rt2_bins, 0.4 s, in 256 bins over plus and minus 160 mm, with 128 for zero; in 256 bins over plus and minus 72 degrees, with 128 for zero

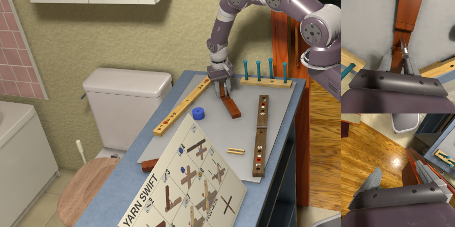R 318 -145 311, 0 0 -100, 0 100 0, 94. L 474 378 24, 0 0 -100, 9 100 0, 33. Base. Camera -1062 898 1078, 81 -15 -57, -29 -94 -16

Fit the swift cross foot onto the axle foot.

0 128 128 128 128 128 128 0 129 128 129 128 128 128 123 128 128 128
